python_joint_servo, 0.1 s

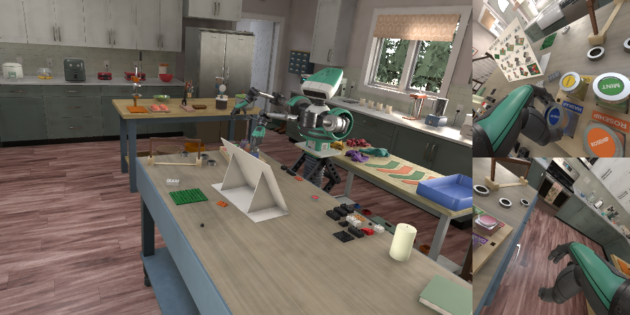R joints 82 97 -62 126 75 -77 46, 410 -390 194, -1 0 -100, 96 -26 -1, 60, tips 15 9 124, 24 84 126, 6 84 125, -10 40 66, -22 39 59. L joints 103 12 -100 93 68 -101 119, 492 0 109, 0 1 -100, -75 -66 -1, 51, tips 15 -13 124, 24 -79 126, 6 -80 125, -10 -43 56, -22 -42 51. Torso joints 333. Base. Camera 1557 1723 770, -45 -82 -34, -89 45 8
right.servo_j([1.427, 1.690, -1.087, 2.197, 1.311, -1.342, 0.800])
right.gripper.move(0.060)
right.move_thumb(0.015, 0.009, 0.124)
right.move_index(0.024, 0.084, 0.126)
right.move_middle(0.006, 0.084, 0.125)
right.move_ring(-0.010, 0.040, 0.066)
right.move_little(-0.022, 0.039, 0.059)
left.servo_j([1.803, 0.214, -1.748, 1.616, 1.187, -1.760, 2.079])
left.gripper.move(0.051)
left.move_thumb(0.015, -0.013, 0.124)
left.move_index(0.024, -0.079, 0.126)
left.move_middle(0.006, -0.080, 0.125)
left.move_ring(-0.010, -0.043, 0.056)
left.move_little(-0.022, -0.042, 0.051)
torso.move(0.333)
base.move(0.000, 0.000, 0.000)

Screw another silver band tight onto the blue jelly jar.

right.move_index(0.024, 0.085, 0.126)
right.move_middle(0.007, 0.085, 0.125)
right.move_ring(-0.010, 0.041, 0.065)
right.move_little(-0.021, 0.039, 0.059)
left.servo_j([1.794, 0.212, -1.753, 1.618, 1.179, -1.755, 2.086])
left.gripper.move(0.036)
left.move_thumb(0.017, -0.037, 0.120)
left.move_index(0.022, -0.068, 0.124)
left.move_middle(0.006, -0.067, 0.122)
left.move_ring(-0.011, -0.043, 0.056)
left.move_little(-0.021, -0.041, 0.051)
